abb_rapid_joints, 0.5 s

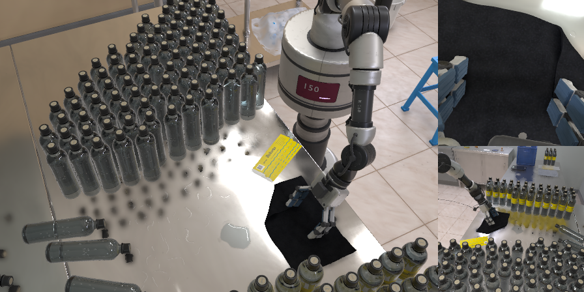R joints -17 66 78 -56 34 110, 658 74 924, 36 -37 -86, -71 -71 0, 105. Torso joints 193. Camera 1381 93 2032, -62 -24 -75, -34 94 -1
MoveAbsJ [-17.5,66.1,77.9,-55.9,33.7,109.6], vmax, fine, tool0;
g_MoveTo 105.2;
Set_torso [193.1];

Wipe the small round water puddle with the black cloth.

MoveAbsJ [-17.5,66.5,77.7,-56.1,33.6,109.8], vmax, fine, tool0;
